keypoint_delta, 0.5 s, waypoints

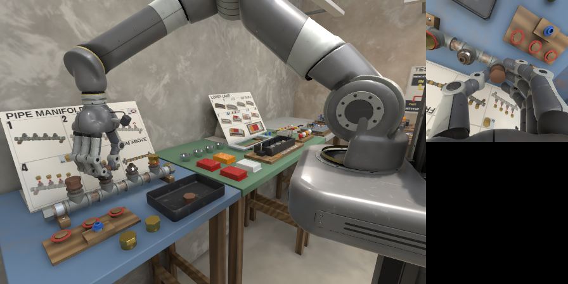R -310 235 581, 0 100 0, -34 0 -94, 30, tips 0 -26 176, 30 21 177, 0 27 179, -30 21 177. Base. Camera 1199, 0 27 96, 100 1 0

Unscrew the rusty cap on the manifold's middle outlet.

R500500500461499479539500518t500506498i500502500m500493498r500502500 B500500500
